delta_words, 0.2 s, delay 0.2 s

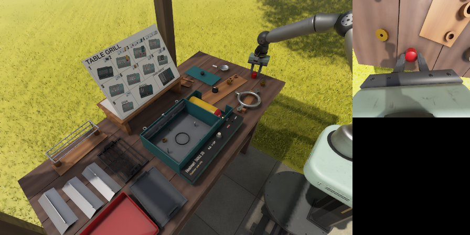R 447 738 1000, 0 100 0, -89 0 45, 32. Base. Camera 775, -5 75 66, 100 7 0

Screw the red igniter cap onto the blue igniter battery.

R left 26 up 65 near 44 ccw 16 close 31 B500500500
